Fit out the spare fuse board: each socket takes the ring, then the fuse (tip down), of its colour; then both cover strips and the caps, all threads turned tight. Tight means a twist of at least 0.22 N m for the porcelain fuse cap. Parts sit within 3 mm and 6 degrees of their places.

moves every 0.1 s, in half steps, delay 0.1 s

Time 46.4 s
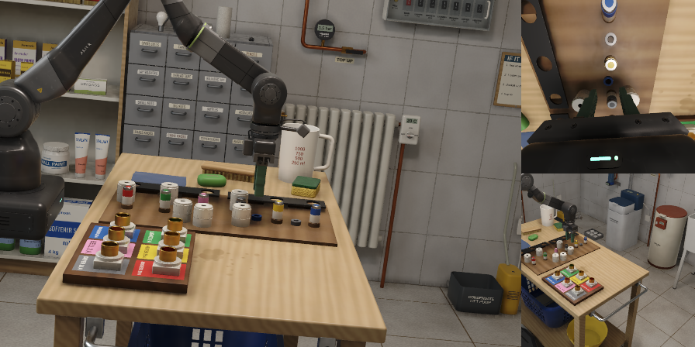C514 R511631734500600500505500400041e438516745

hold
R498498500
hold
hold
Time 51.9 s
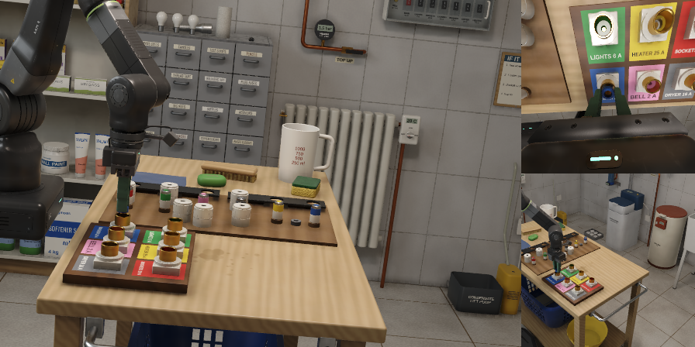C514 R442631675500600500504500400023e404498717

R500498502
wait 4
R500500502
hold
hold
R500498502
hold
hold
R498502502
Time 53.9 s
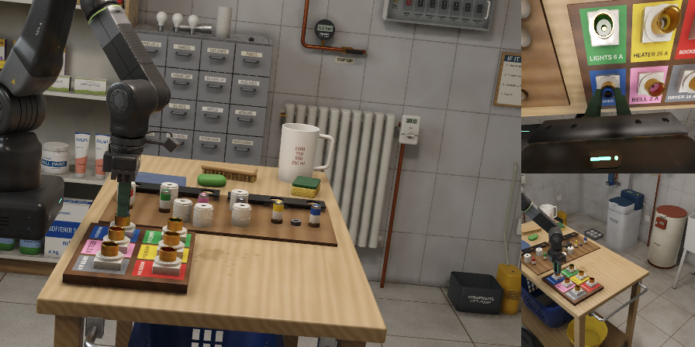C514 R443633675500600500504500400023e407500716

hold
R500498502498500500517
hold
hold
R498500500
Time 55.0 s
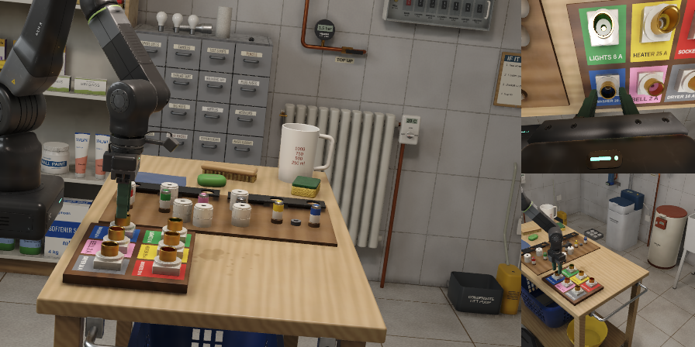C514 R443633675500600500504500400040e406500716

R537468526
R562470541
R579476551
R587484554
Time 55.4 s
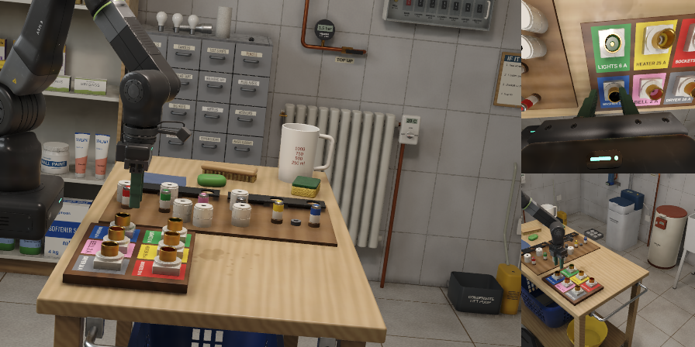C514 R450628680500600499504499400040e406498721

R589490556
R589496556
R588498558
R591498556
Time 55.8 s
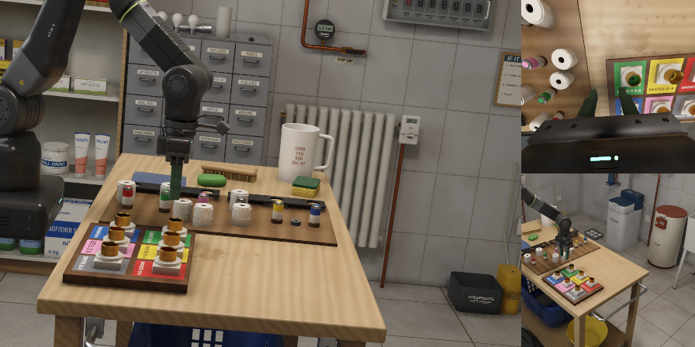C514 R469625692500600499504499400040e414501726

R591498556
R589498556
R587498556
R589498556
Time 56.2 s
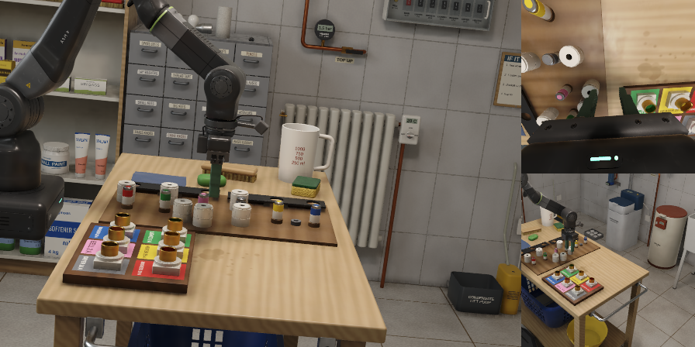C514 R489625704499600499504499400040e424506731

R589500556
R589500556
R589500556
R589502556
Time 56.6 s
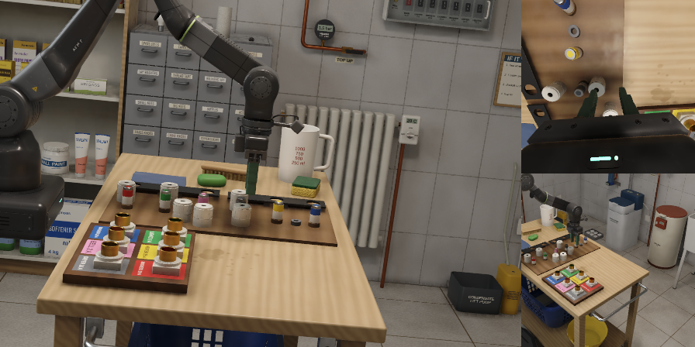C514 R508625715499600499504499400040e435514736

R587508556
R583512553
R572516544
R555518534
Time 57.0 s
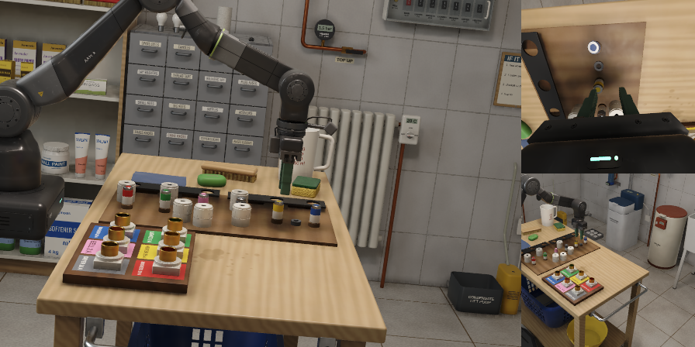C514 R527627727499600499504499400040e447525742

R532520522
R515516510
R504508502
R500502500
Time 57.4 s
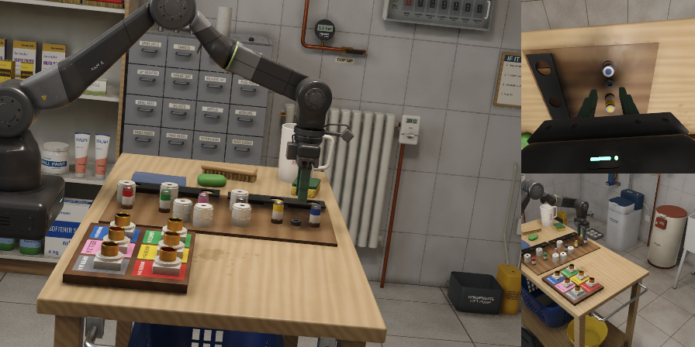C514 R536631732500600499504499400040e453532745

hold
hold
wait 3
R496498498
hold
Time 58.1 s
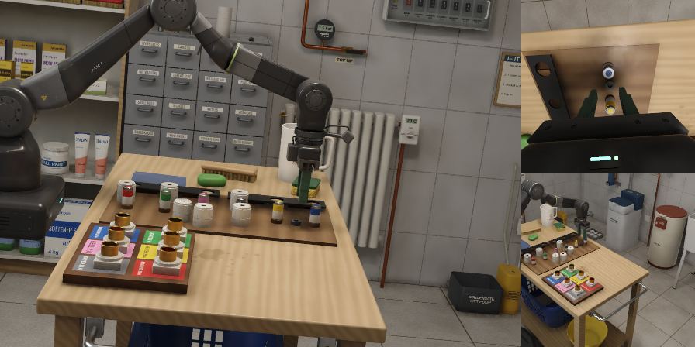C514 R536632732500600499504499400040e453532745

hold
hold
R490504495
R483512490
R487534493
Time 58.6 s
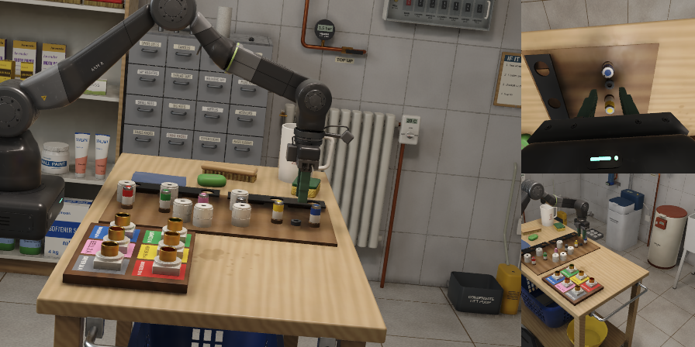C514 R535632732500600499504499400040e453532744

R494554497
R500554500
R498538500
R498522502
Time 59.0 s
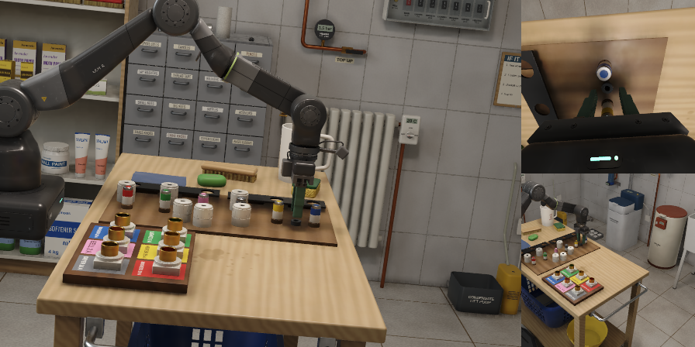C514 R534642731500600499504499400040e455535744

R498514502
R498508500
hold
hold
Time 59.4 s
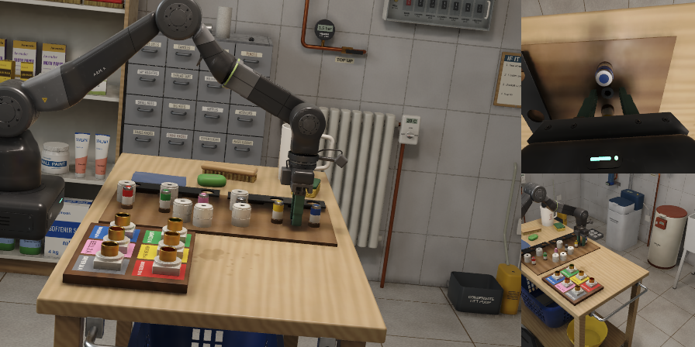C514 R534646731500600499504499400040e457537744

R498498500502498500477
hold
R498498500500500500500
hold
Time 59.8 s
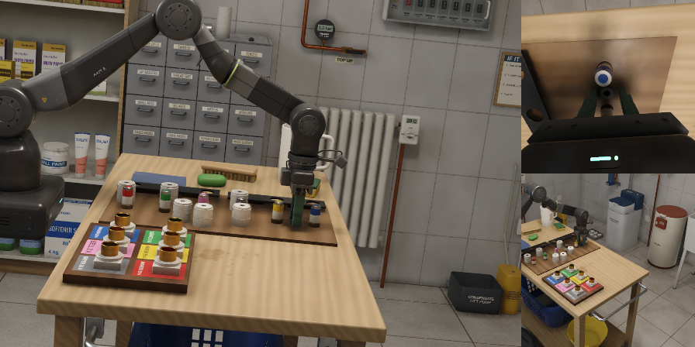C514 R534646731500600500505500400039e457537744

hold
hold
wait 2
R498484500
R496468498
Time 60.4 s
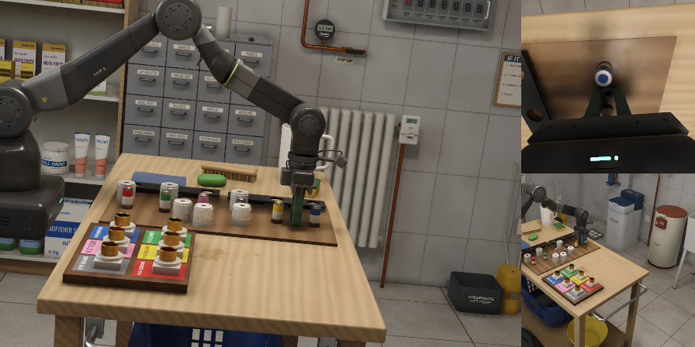C514 R534645731500600500505500400023e457537744

R487442489
R475426475
R459424455
R446436440
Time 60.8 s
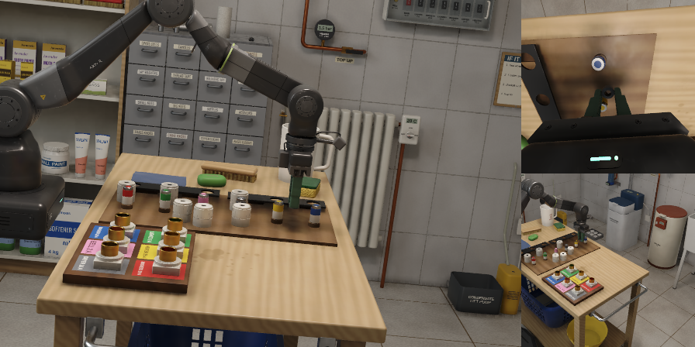C514 R530633727500600500505500400023e452530742

R435454429
R430468424
R428482422
R428490422
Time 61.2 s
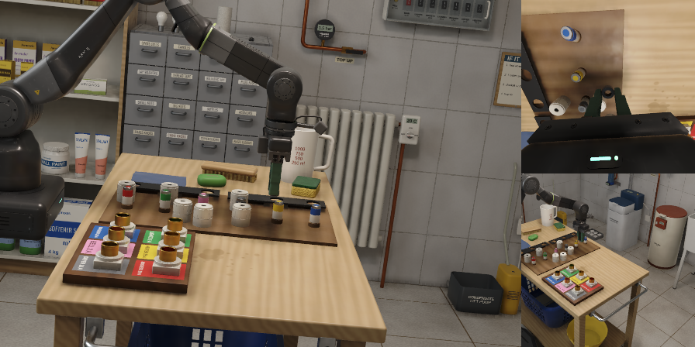C514 R517624712500600500505500400023e441519735

R426496422
R426498422
R426498422
R428498422
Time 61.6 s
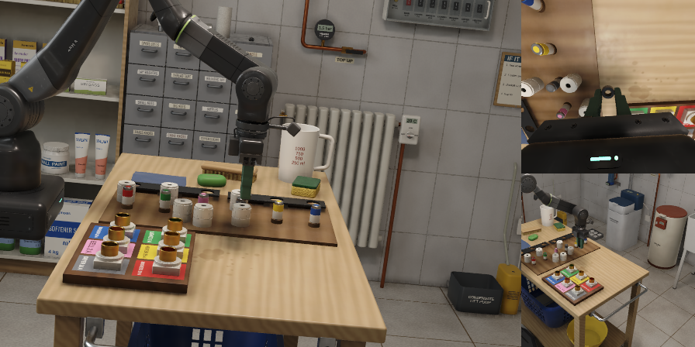C514 R501624695500600500505500400023e433512727

R428498420
R426498420
R426498422
R426498422
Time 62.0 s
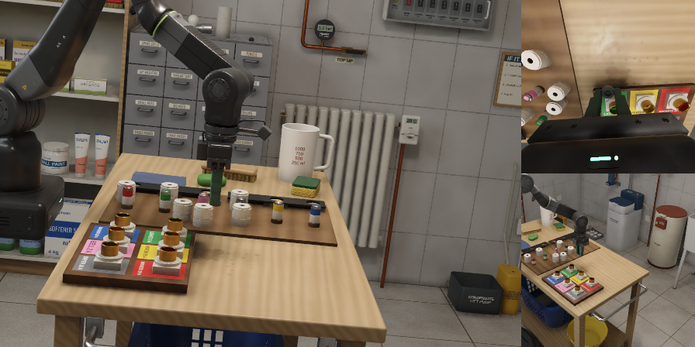C514 R486624677500600500505500400023e425509719

R428498422
R428498422
R426498422
R426500422
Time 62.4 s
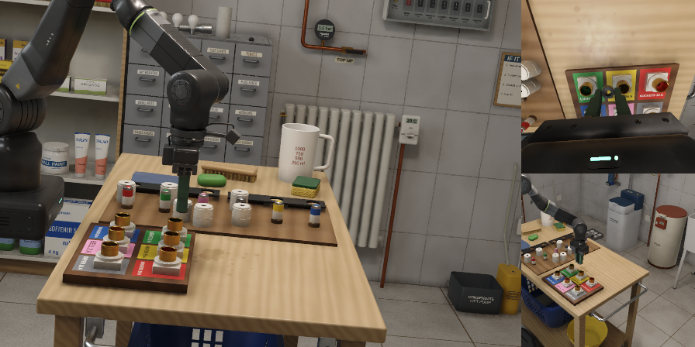C514 R471623660500600500505500400023e419507711

R426500422
R428502424
R428506424
R431512426
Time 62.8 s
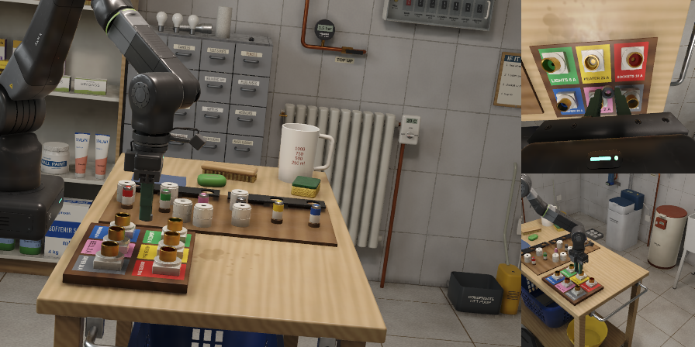C514 R455624643500600500505500400023e413507702

R440520437
R455524453
R475522473
R489520491
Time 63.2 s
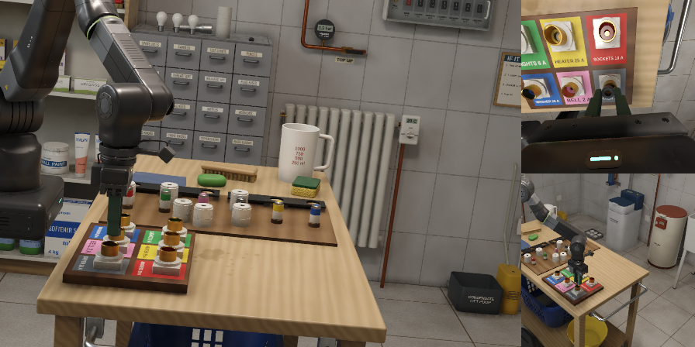C514 R444629631500600500505500400023e410510693

R496512500
hold
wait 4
R500498504
hold
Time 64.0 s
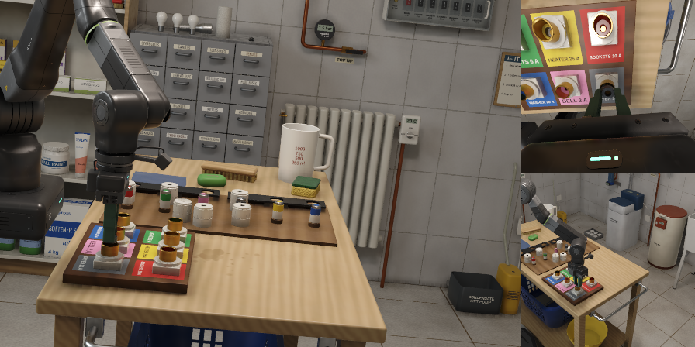C514 R443631630500600500505500400023e410511691

R500498504
hold
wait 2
R498502502
R498504502
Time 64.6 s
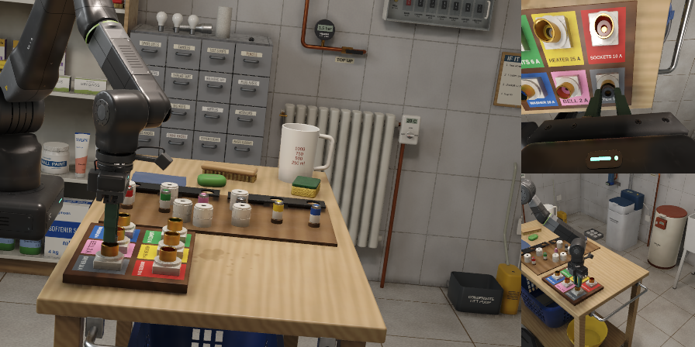C514 R443631630500600500505500400023e410511692

R498506502
R498506502
R498506502
R498504502
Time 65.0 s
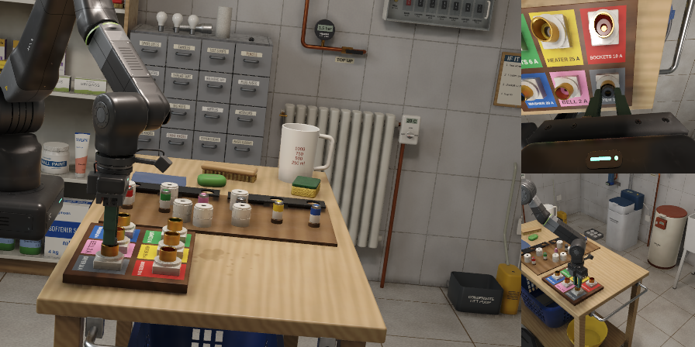C514 R443632630500600500505500400023e411511691

hold
R500500502
hold
hold
R498498502500500498517
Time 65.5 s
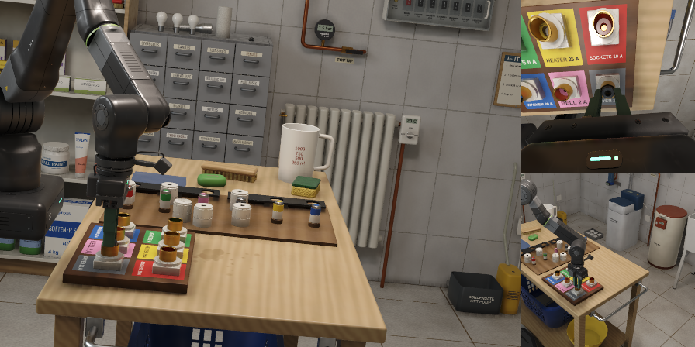C514 R443633630500600500505500400023e411512691

hold
hold
hold
hold
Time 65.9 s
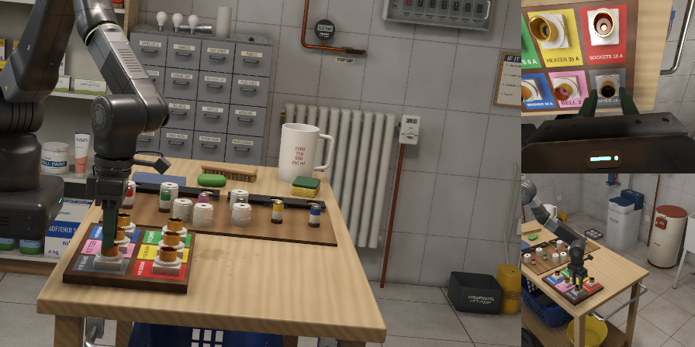C514 R443633630501600500505500400040e411512691

hold
R499488510500502500500
R498476520500504500500
R497468550500506500500
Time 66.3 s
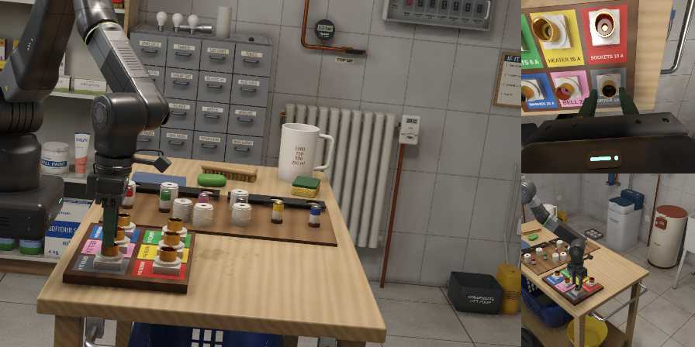C514 R443632631500600500504500400040e411511691

R494468578500510500500
R491474600500514500500
R493482606500518500500
R492490610500518500500
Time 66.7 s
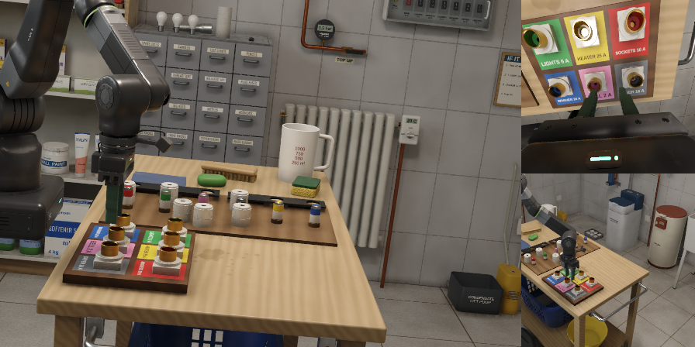C514 R442626648500600500495500400040e406504702

R492496610500516500500
R492498610500514500500
R492498610502514500500
R492498610502514500500
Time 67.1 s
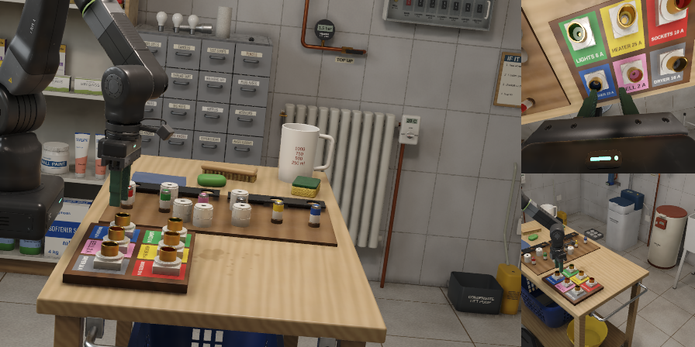C514 R441625671500600499484499401040e401498716

R494500610500514500500
R492500612500514500500
R492500610502514500500
R492500610502514500500
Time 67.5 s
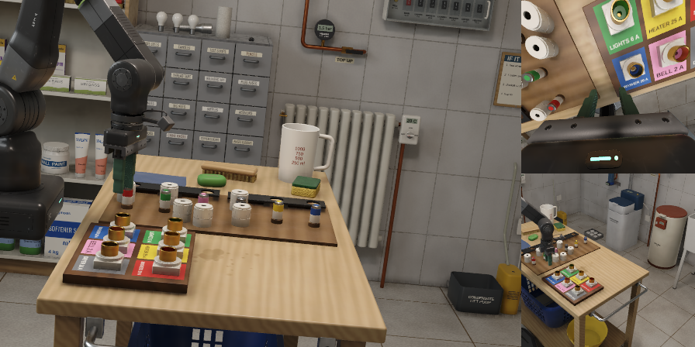C514 R439625695500600499473499404040e395494728

R494502610502516500500
R494506608502518498500
R495512604502518498500
R494518590502512500500
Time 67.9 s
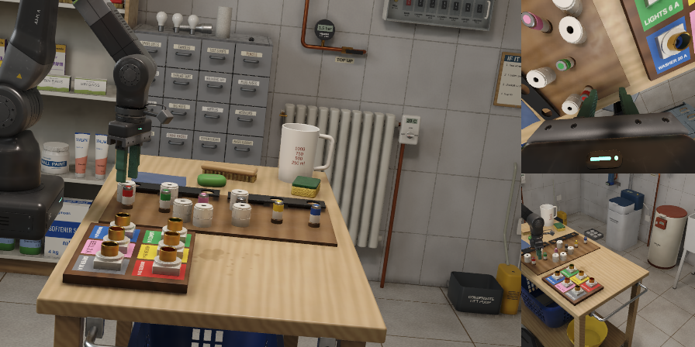C514 R438626718500600499461500408040e390492737

R496520572502506500500
R499522544502504500500
R500520522
R501512508
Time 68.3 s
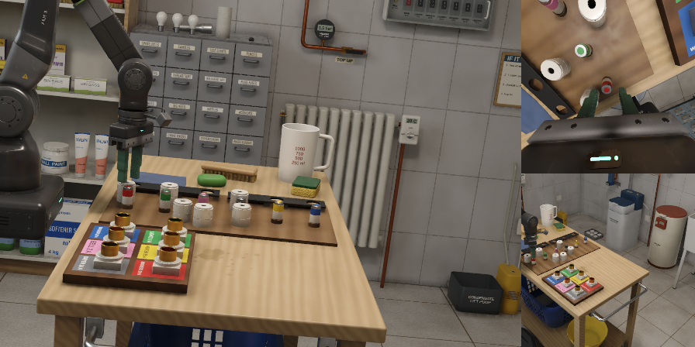C514 R437631731500600500457500410040e391492742

hold
hold
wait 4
R500500498
hold
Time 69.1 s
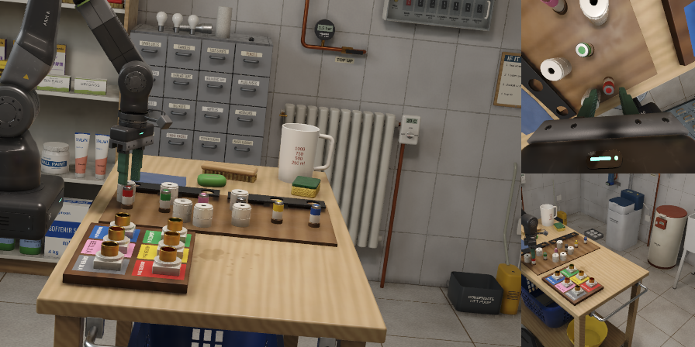C514 R437632731500600500457500410040e393493743

hold
hold
R498510500500502500500
R498520500
R500526500
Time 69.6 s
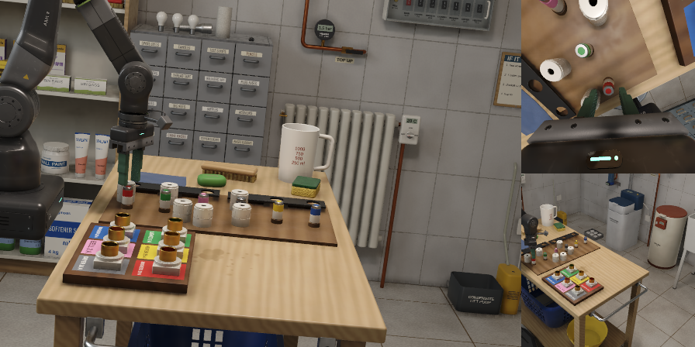C514 R437633731500600500456500410040e395493743

R498524500
R498520500
R498514500
R500508500
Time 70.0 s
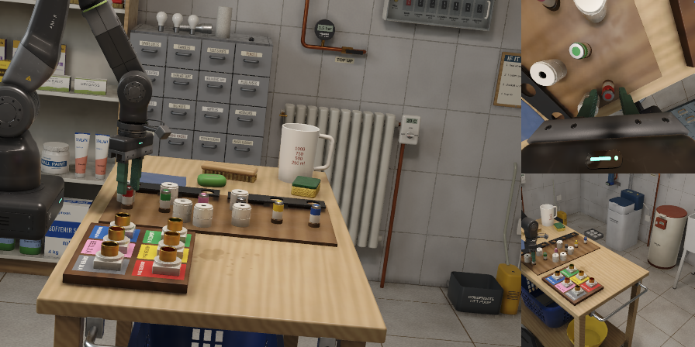C514 R437638731500600500456500410040e401495744

hold
hold
R498498500500500500460
hold
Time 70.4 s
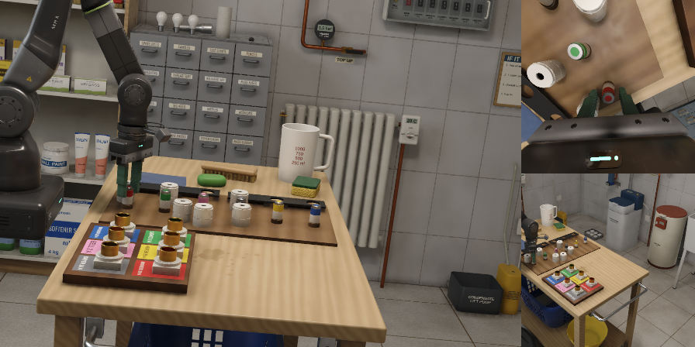C514 R437639731500600500456500410040e403495744

hold
hold
hold
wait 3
R500486500
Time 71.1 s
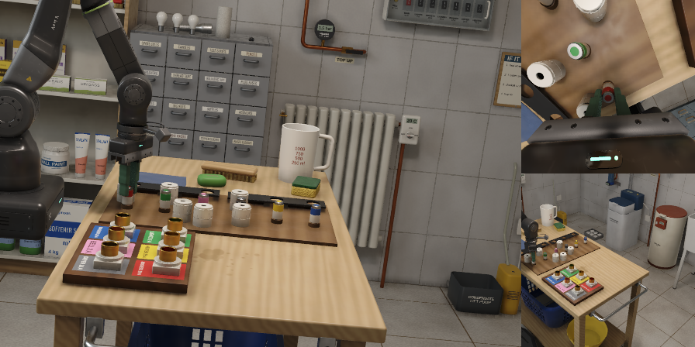C514 R437639731500600500456500410022e403495744

R500468496
R504442482
R510426461
R521432434
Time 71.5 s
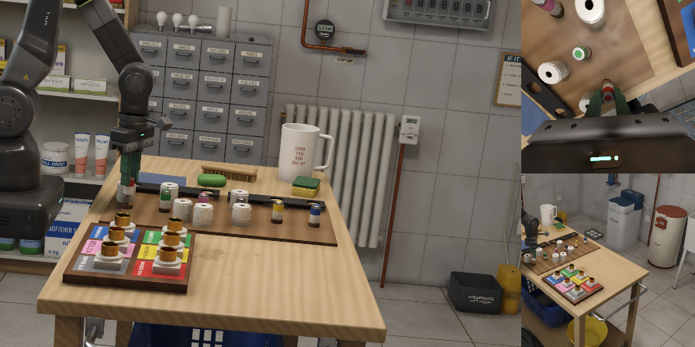C514 R438630729500600500456500410022e394493742

R527450412
R533468401
R533480397
R535490395
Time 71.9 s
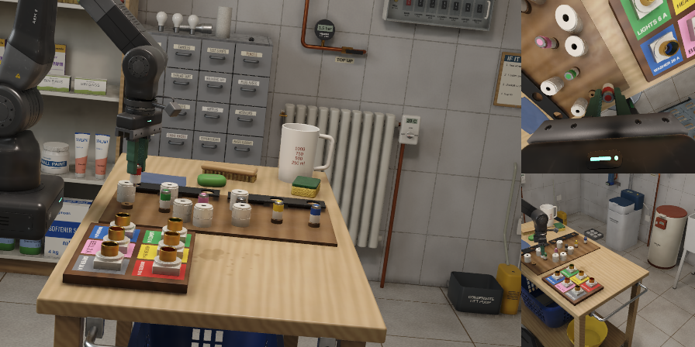C514 R444620710500600501456501410022e388491737

R536496393
R534500393
R534502393
R534502393
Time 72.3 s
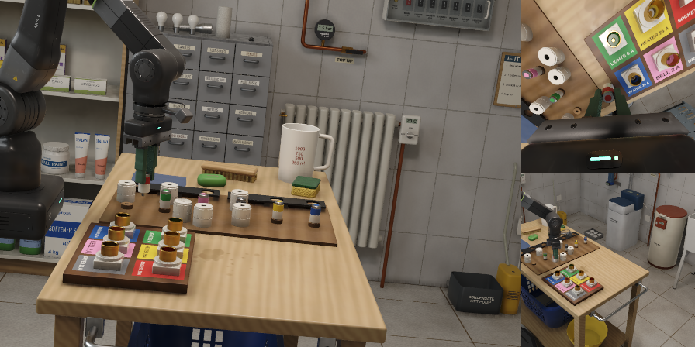C514 R451619687500600501456501410022e398494728

R536500393
R535500395
R533500397
R533502397
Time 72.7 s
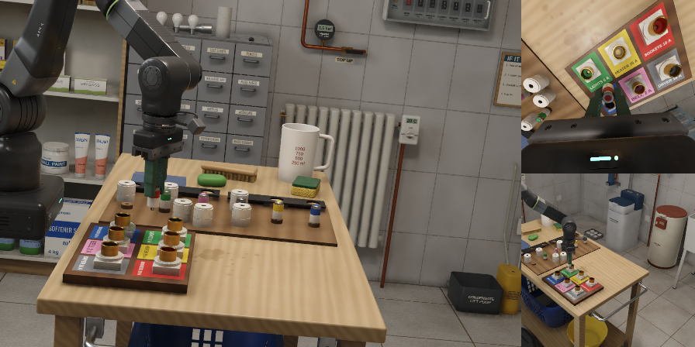C514 R459619664500600501456501410022e408500716

R533502397
R533504397
R531508401
R525516418
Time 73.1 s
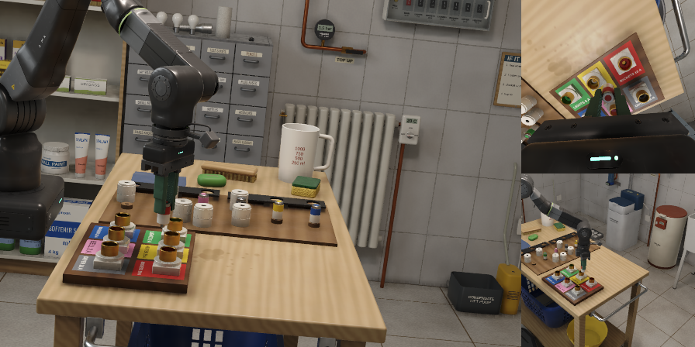C514 R466620642500600501456501410022e416509703

R519524440
R509526469
R501522490
R498510502
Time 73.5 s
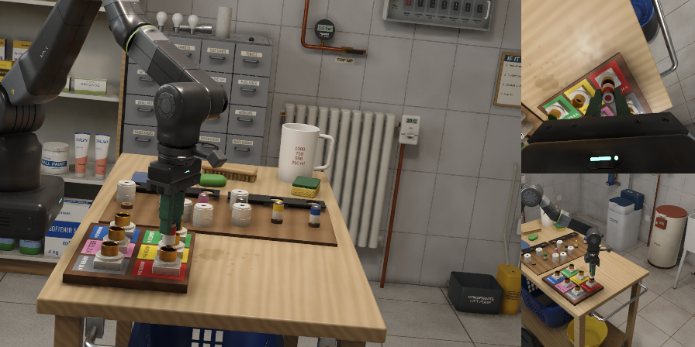C514 R470626631500600501456500410022e422517693

hold
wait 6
R498498504
hold
hold
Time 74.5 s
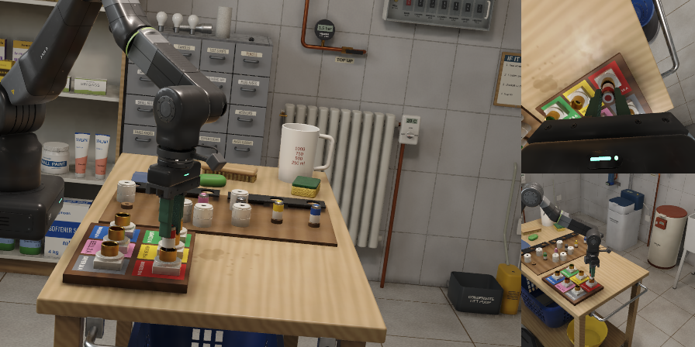C514 R470627631500600500456500410022e423517693

hold
R498500502
R498504500
R500508500
R500508502
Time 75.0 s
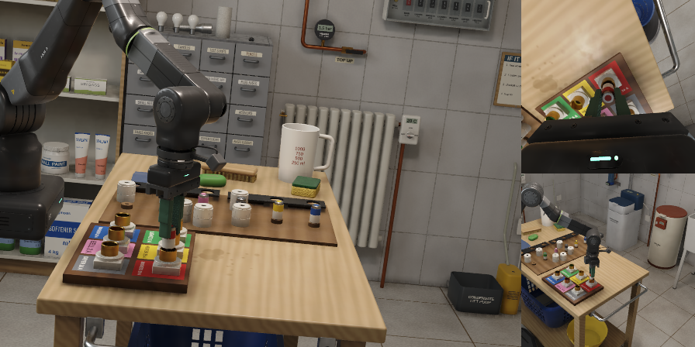C514 R470627631500600500456500410022e423518693

R498508502
R498508502
R498508502
R498508502
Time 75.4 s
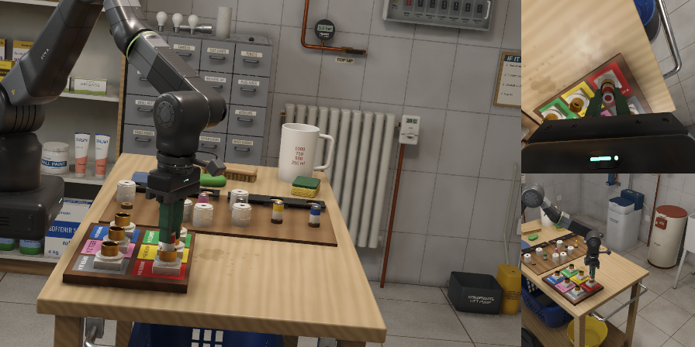C514 R470629631500600500456500410022e423519692

R498508502
R498512502
R498516502
R498516502
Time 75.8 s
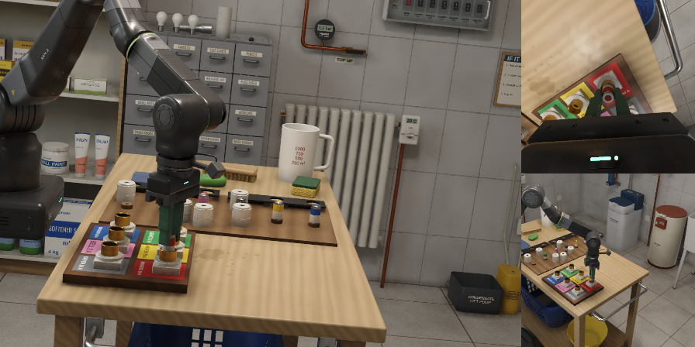C514 R470631631500600500456500410022e424519691

R498518502
R498522502
R498522502500500500500
hold
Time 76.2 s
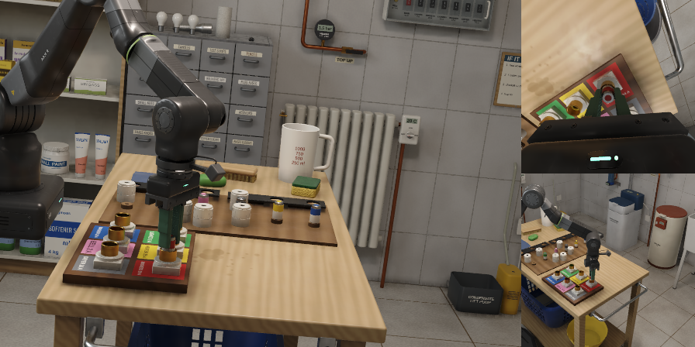C514 R470632631500600500456500410022e424520691

R498518504
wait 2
R498508504
R498498504500500500518
hold
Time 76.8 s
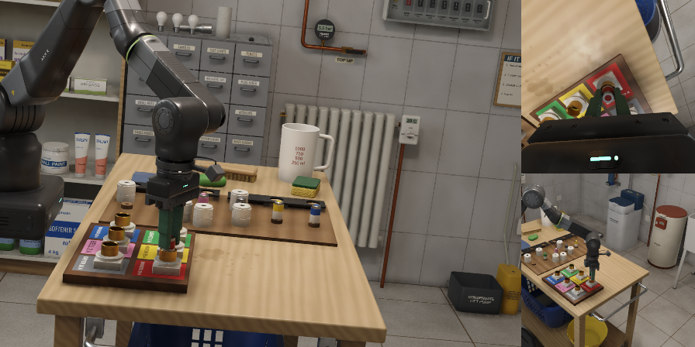C514 R470632631500600500456500410022e424520691

hold
R498496502
hold
hold
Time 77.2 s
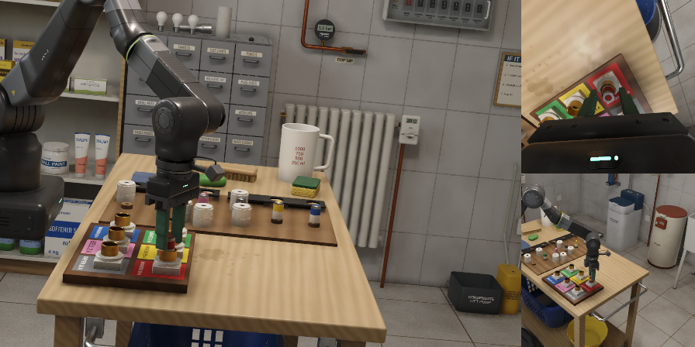C514 R470632631500600500456500410040e424519691

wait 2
R498486502
R498474504
R498470504
R498476504
